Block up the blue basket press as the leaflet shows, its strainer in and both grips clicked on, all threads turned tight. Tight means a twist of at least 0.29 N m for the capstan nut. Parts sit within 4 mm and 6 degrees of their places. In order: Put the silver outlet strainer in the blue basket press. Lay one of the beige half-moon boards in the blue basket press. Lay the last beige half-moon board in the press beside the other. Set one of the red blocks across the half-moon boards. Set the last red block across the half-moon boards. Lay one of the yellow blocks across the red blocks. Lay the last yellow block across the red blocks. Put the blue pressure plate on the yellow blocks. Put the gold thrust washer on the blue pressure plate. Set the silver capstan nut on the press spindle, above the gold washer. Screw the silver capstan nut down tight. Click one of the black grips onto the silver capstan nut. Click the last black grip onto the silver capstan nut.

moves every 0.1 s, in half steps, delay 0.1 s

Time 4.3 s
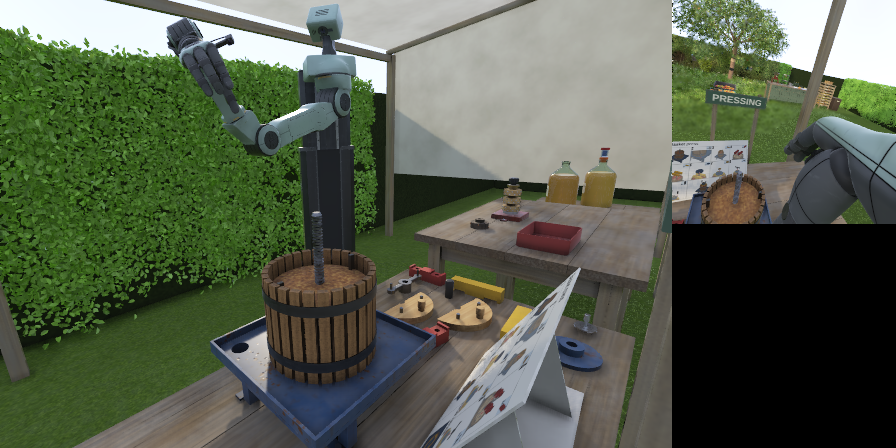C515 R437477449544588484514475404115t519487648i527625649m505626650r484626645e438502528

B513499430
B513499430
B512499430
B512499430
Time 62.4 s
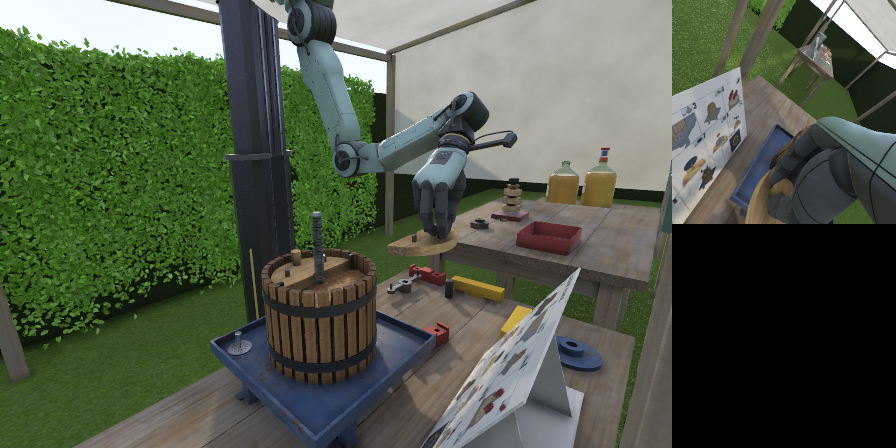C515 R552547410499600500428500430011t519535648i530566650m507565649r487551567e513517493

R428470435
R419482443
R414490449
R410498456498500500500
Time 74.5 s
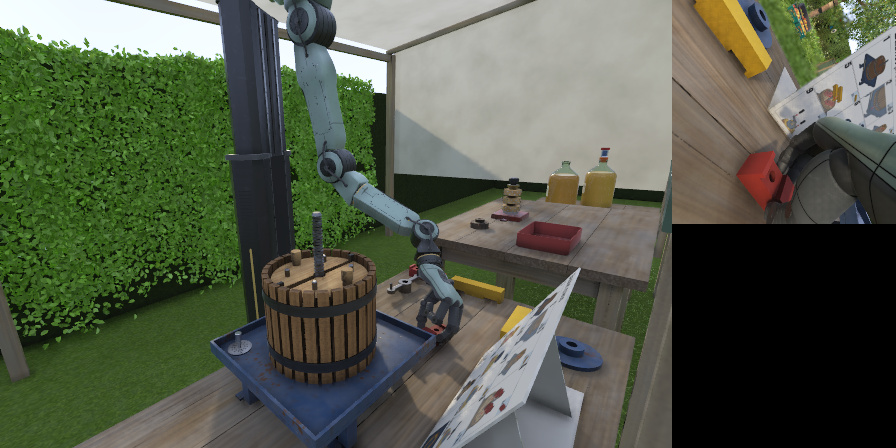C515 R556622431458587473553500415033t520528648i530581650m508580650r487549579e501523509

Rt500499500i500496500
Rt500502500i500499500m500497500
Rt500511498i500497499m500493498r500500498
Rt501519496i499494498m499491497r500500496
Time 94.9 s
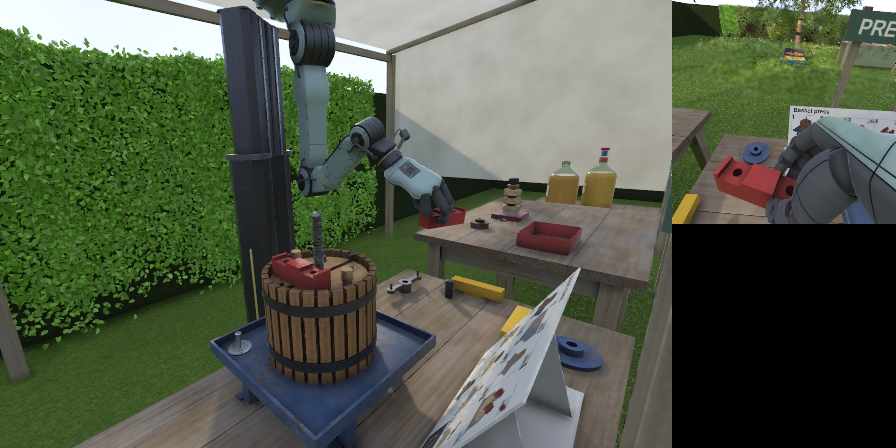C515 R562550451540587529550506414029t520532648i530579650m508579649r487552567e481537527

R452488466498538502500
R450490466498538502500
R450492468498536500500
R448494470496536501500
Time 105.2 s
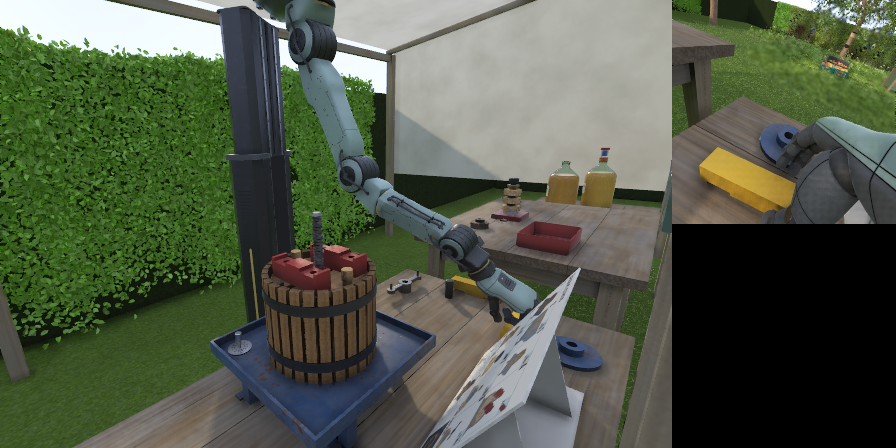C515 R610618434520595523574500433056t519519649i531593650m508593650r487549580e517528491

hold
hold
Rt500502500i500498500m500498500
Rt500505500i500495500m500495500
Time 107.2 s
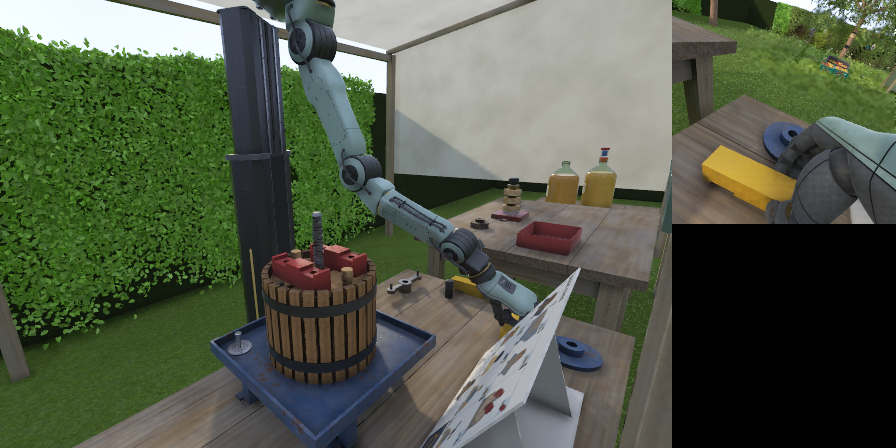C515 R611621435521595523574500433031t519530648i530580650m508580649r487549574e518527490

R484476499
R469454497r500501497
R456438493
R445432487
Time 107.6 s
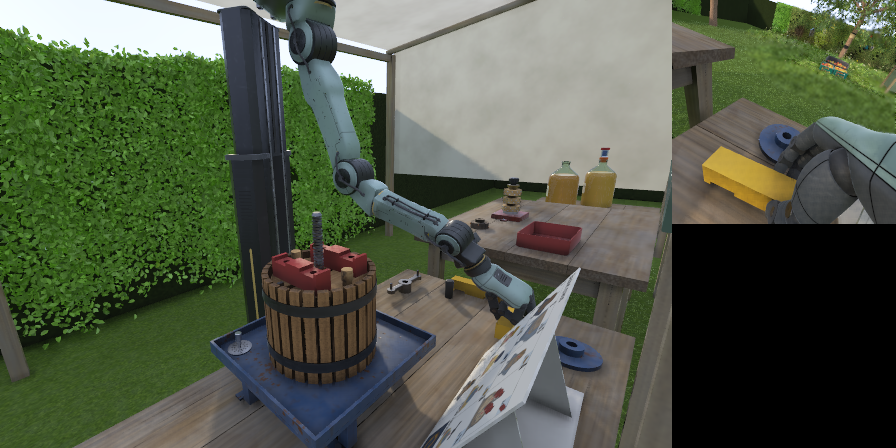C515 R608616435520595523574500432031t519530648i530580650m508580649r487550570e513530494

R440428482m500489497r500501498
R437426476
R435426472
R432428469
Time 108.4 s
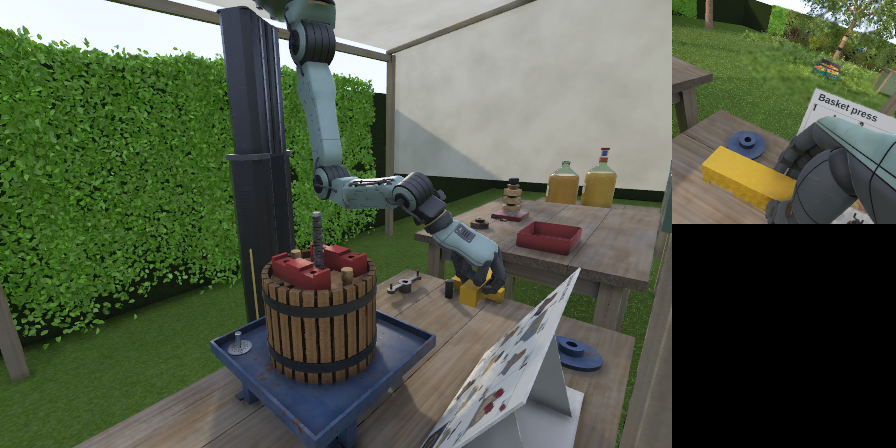C515 R578583423522595522573499431030t519530648i530580650m508580650r487551567e497535502

R431436453500500502500
R429436451500502500500
R427440449
R428442447
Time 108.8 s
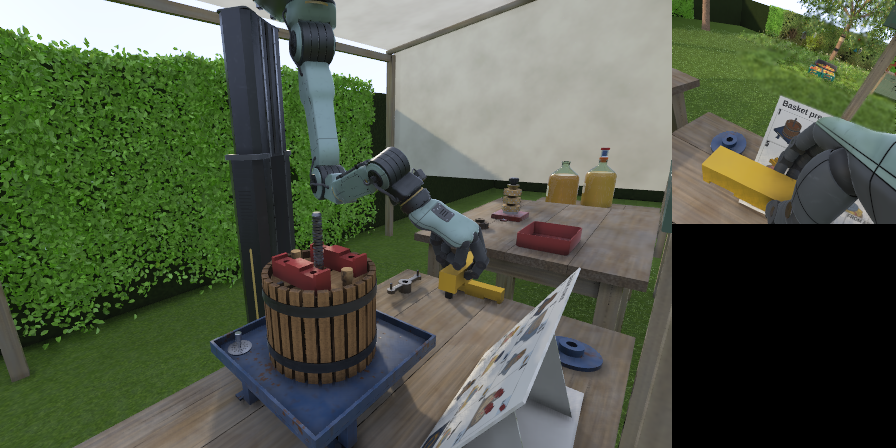C515 R562569413522595521572499431030t519530648i530580650m508580650r487551567e495534497

R428442445500500502500
R428444445500502502500
R424448446
R422450446
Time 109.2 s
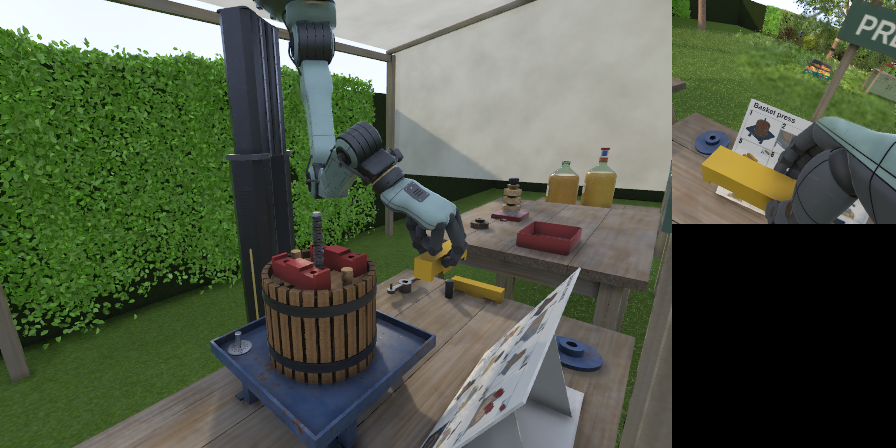C515 R546557401522595521571499430030t519530648i530580650m508580650r487551567e493532488

R422452446
R420454448500502500500
R417458451
R415460453500502502500
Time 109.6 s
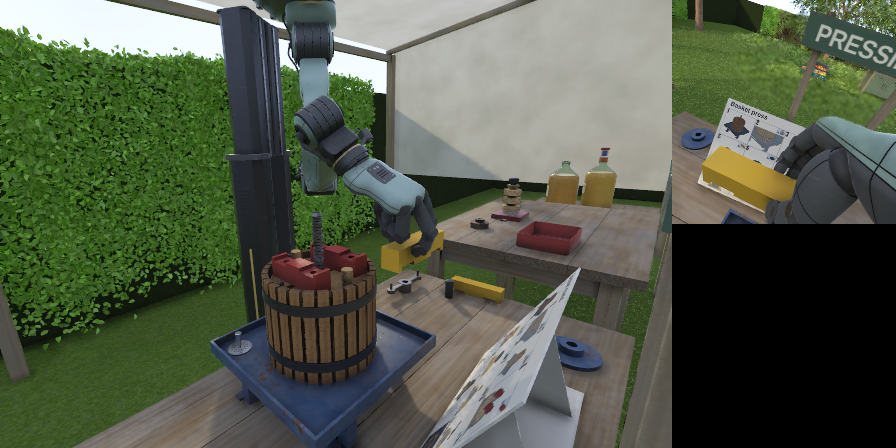C515 R529547390522595521571499429030t519530648i530580650m508580650r487551567e488527476

R411466462
R404474471
R403486490500502500500
R407496512
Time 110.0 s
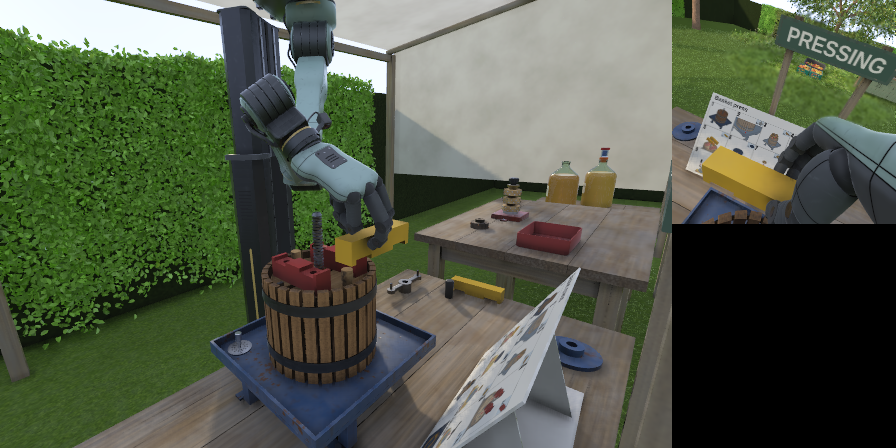C515 R511541382522595521570500429030t519530648i530580650m508580650r487551567e481522467

R425508525
R450516531
R476514524
hold
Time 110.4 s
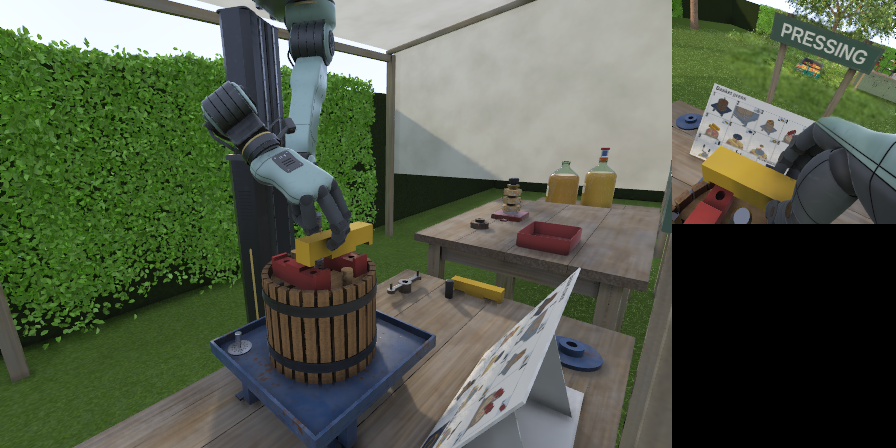C515 R494543387522595520569499428030t519530648i530580650m508580650r487551567e474523470

R500502502
hold
R500500500502500500500
R500502500507500503500
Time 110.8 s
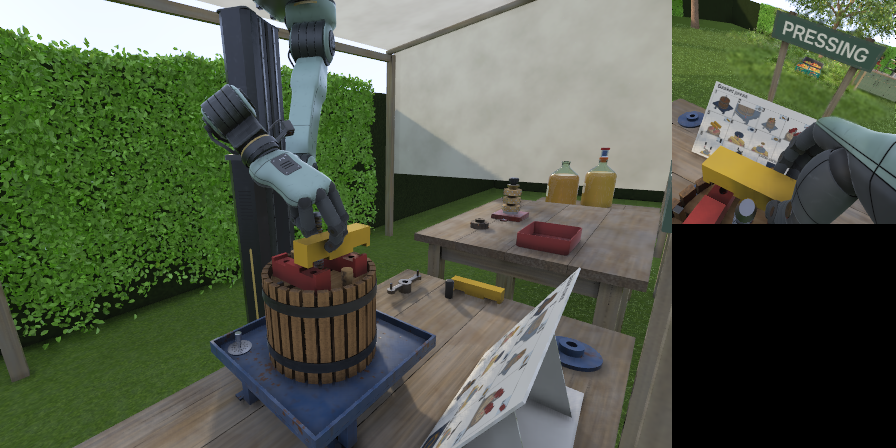C515 R493543388522595521570500428030t519530648i530580650m508580650r487551567e474524471

R500508502512498508500
R500514502514498510500
R500516502514498512500
R500518502510498509500
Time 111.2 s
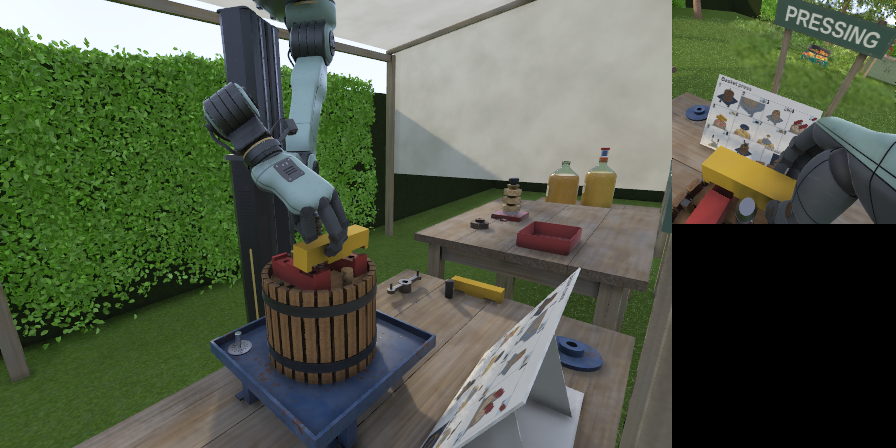C515 R493546388516594529570510429030t519530648i530580650m508580650r487551567e475523468

R500518502505500503500
R500514500
R500508500
hold
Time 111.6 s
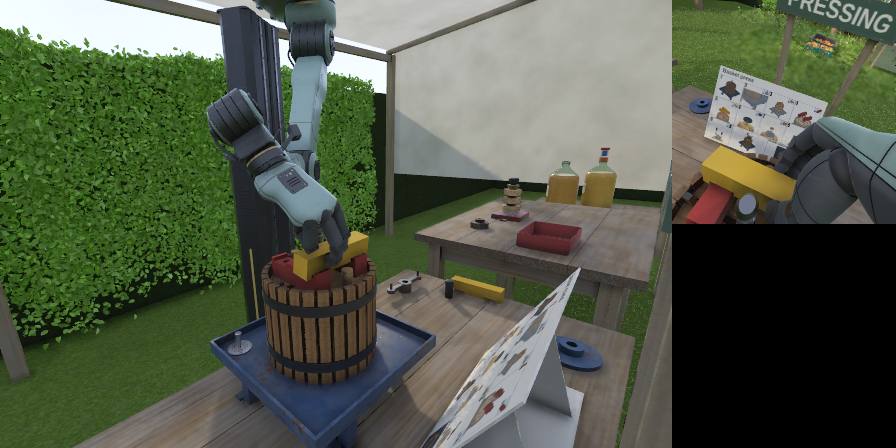C515 R493549389513594533570514430030t519530648i530580650m508580650r487551567e475522467

R504500497
R504500497498500498500
R500502500495500495500
R495504505490500491500
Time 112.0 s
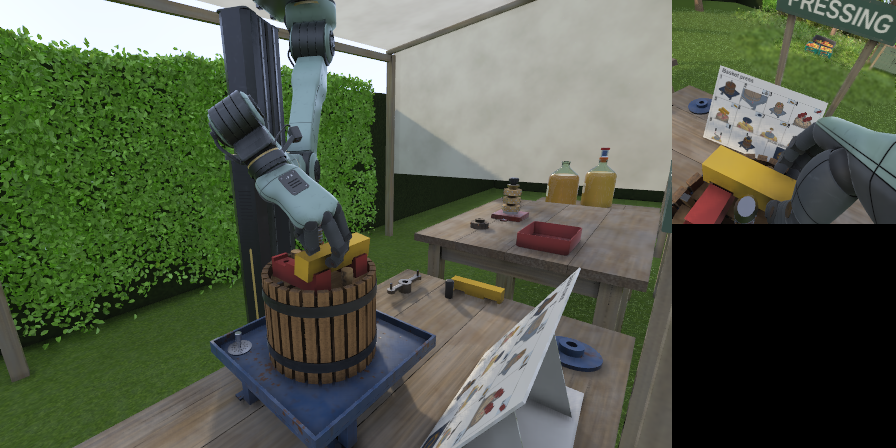C515 R493550388514594532570514430030t520530648i530579650m508579650r487551567e476522467

R493506507486500488500
R495506507488500488500
R497504505492500491500
R498504502497500494500
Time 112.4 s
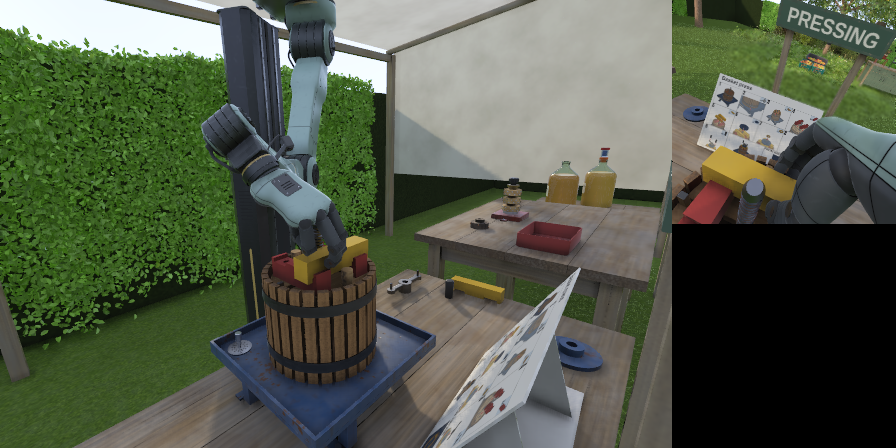C515 R493551389521595524571502429030t520530648i530580650m508579650r487551567e474525473

hold
hold
Rt502516496i499492498m499492497r500501500
Rt501505499i500498499m500498499r500501500
Rt500499500i500501500m500501500r500499500
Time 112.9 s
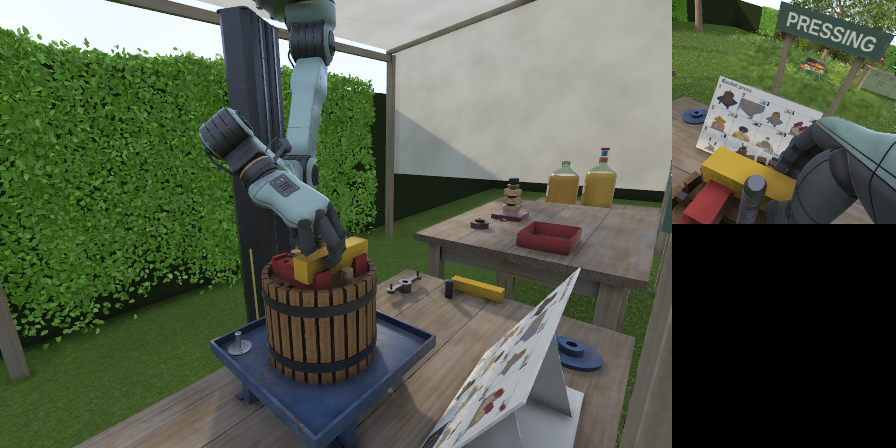C515 R492551389523595522571499429030t520530648i530579650m508579650r487551567e474525474

Rr500499500
R500500500i500501500m500501500
Rt500499500i500501500m500501500
Rt500497500i500503500m500503500
Rt500495500i500506500m500508500r500499504
Rr500499506
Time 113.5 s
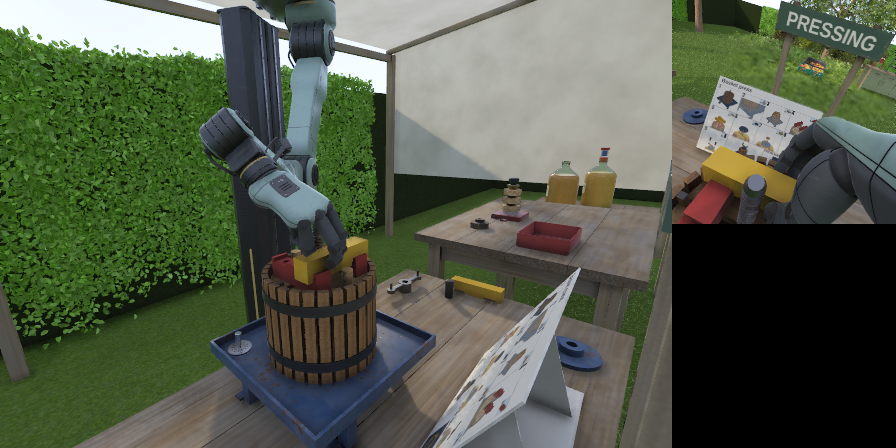C515 R492551389523595523571500429036t520527648i531582650m508582650r487551567e474525474

Rt500499500m500504500r500499506
R500494500r500499507
R500476500m500499500r500499506
R500454500r500499505
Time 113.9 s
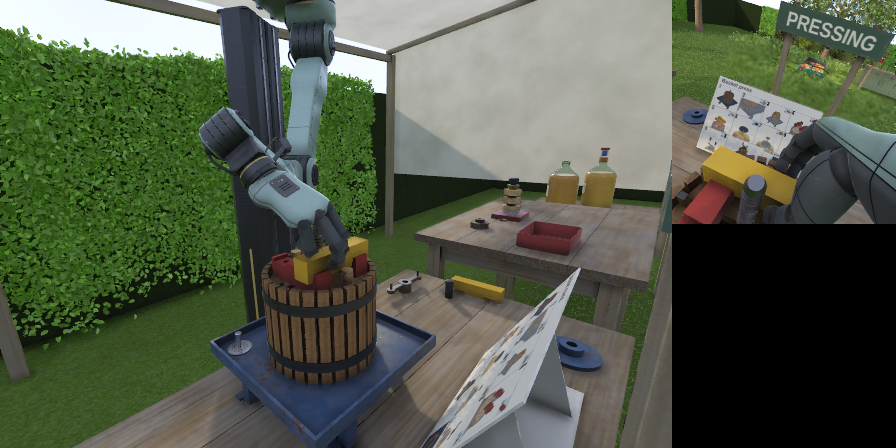C515 R492551389523595523571500429045t520524648i531588650m508589650r487549574e474525473

R500438500
R500436500
R500448500
R500462500
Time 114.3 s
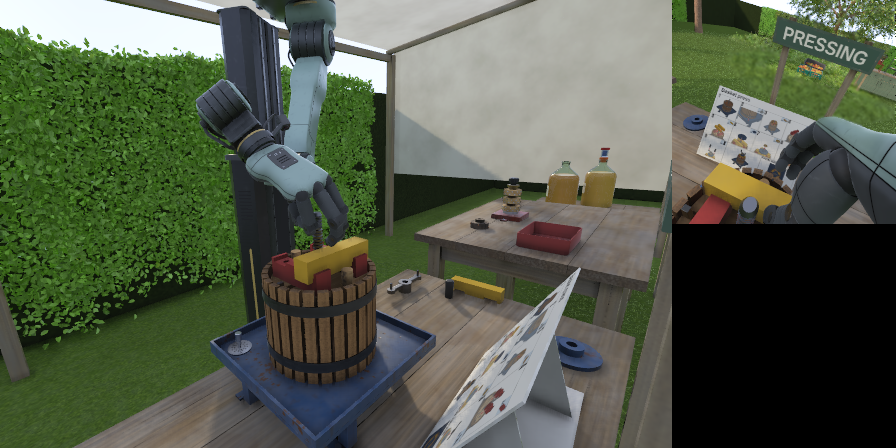C515 R492539389523595522571499429045t520524648i531588650m508588650r487548579e473523470

R500482502
R500496500500500500500
R500500500
hold
R506498497500498500500t500498500i500503500m500503500
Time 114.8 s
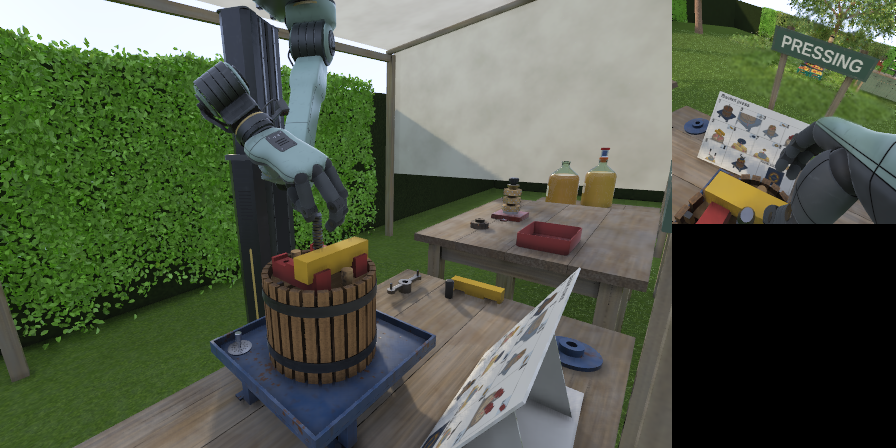C515 R492534389523595522571499429045t520524648i531588650m508588650r487548579e472522468

R521492480498494500500t500494500i500506500m500506500
R543488468498490500500
R571500476498486502500
R590514493496480503500
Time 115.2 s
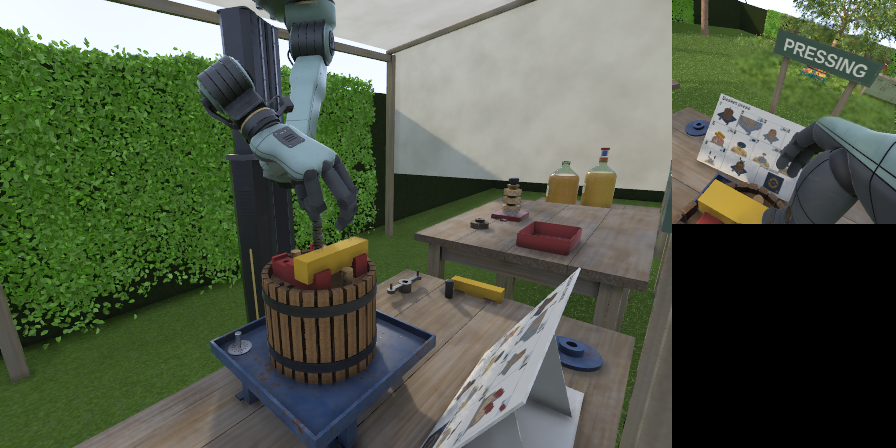C515 R495533386522595522573499431052t520521648i531592650m508592650r487548579e474520464

R596524514494478501500
R595528533494476499500
R588532544494474499500
R583534549494472499500
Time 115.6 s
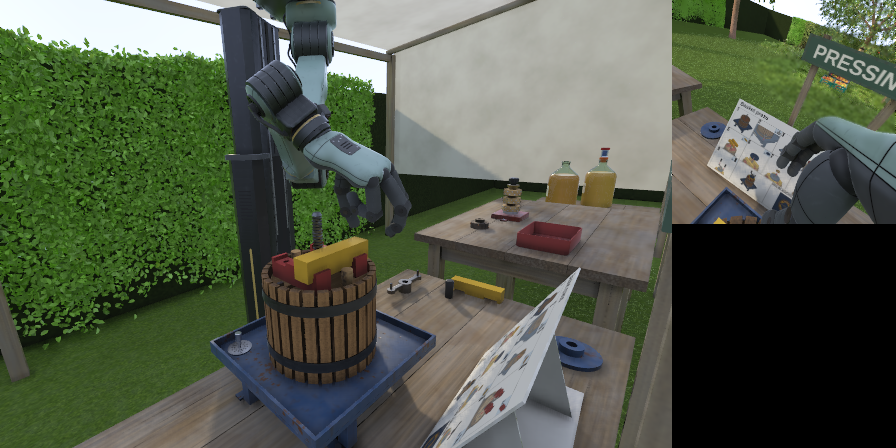C515 R517537388517596523584498446056t520519648i531594650m508594650r487548579e483521464

R582536553494470499500
R580536555494470499500
R579536558496470499500
R575536560496470499500
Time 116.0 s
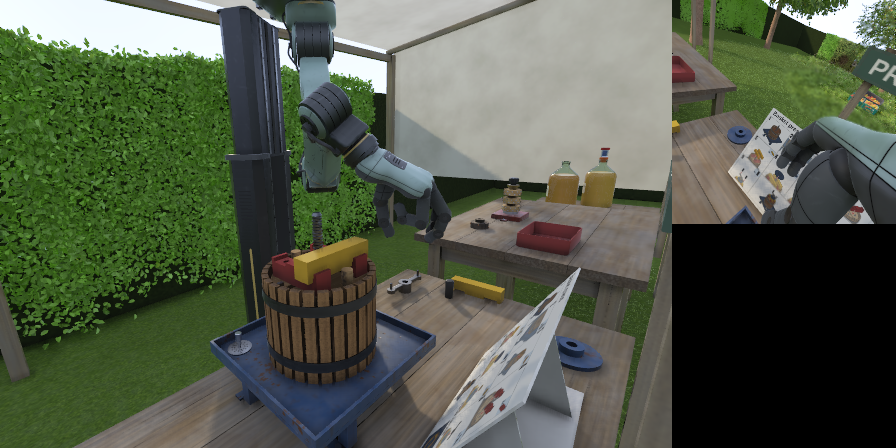C515 R533544398512597522593497463056t520519648i531594650m508594650r487548579e490525471

R573536561493468497500
R573538563493468497500
R572538565495468497500
R570538565495470497500
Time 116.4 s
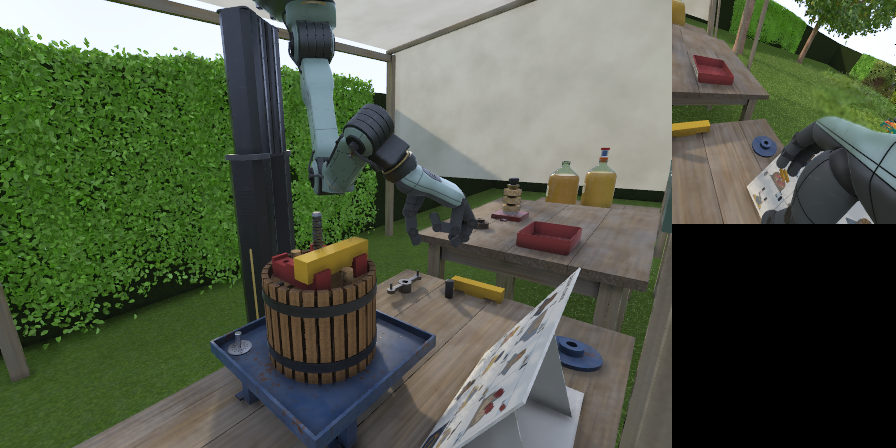C515 R552553413507598519599495490056t520519648i531594650m508594650r487548579e496528478

R569538563495470495500
R568538566495470495500
R568538566495472495500
R566540566495472495500
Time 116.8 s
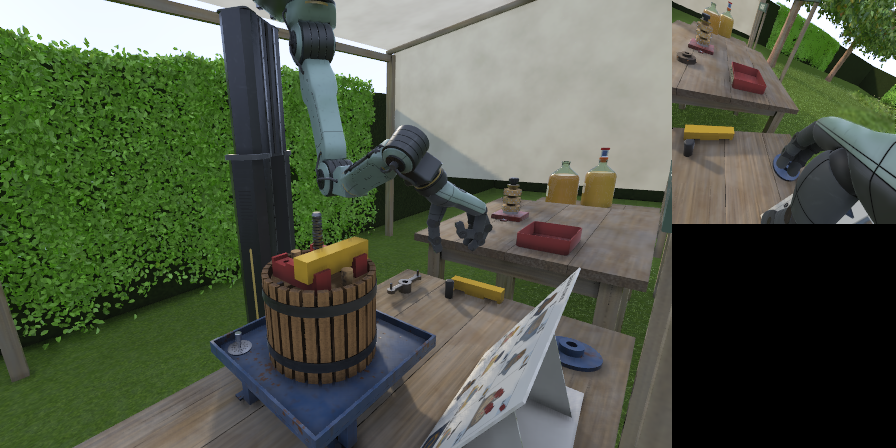C515 R567562427505598517599492514056t520519648i531594650m508594650r487548579e501530484

R566542568495472493500
R566540568495474493500
R564540566495476495500
R564540566495476495500
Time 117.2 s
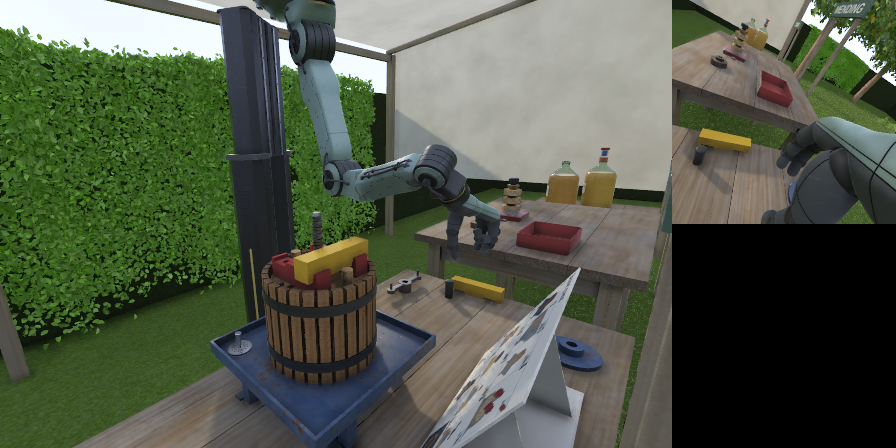C515 R580570440505599514594490533056t520519648i531594650m508594650r487548579e505531490

R564542568497476492500
R564542566497478492500
R564542566497480492500
R564542566497480492500
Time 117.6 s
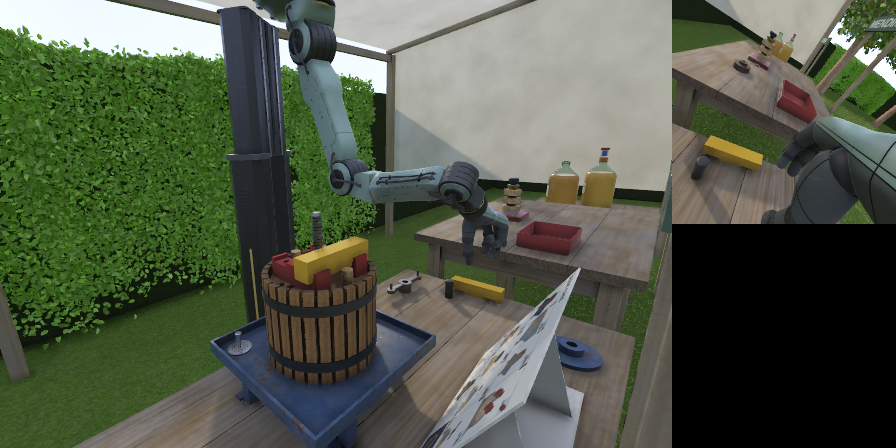C515 R596581457507599512585488552056t520519648i531594650m508594650r487548579e510530493

R562544567499480494500
R562546565499482494500
R561546563499484494500
R555544560499486494500
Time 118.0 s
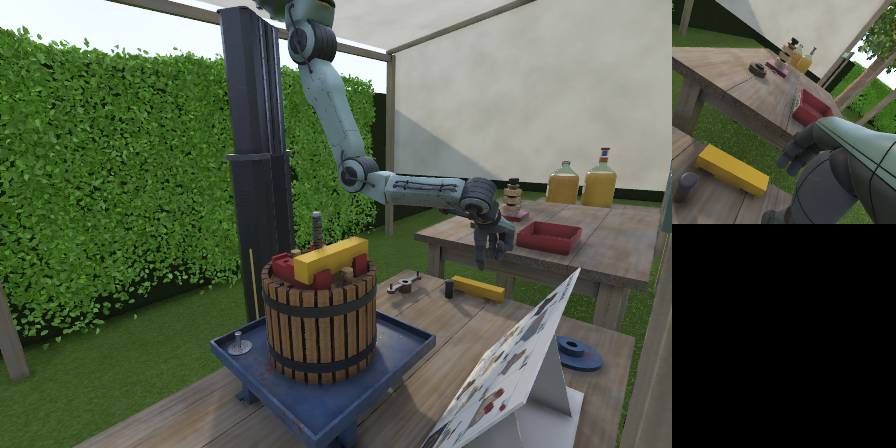C515 R608590471508599511576486563056t520519648i531594650m508594650r487548579e518528494

R542536546499488494500
R527528530499492496500
R514514514
hold
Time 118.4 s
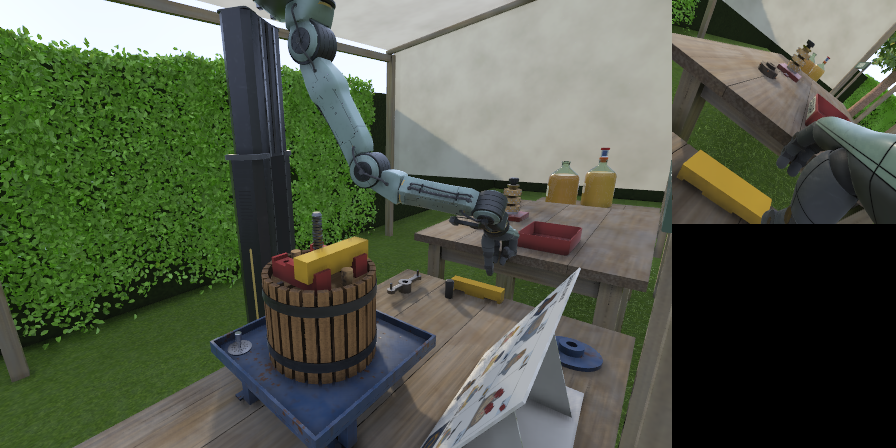C515 R619599482510599511568485571056t520519648i531594650m508594650r487548579e526525494

hold
hold
R499520504
R498542511
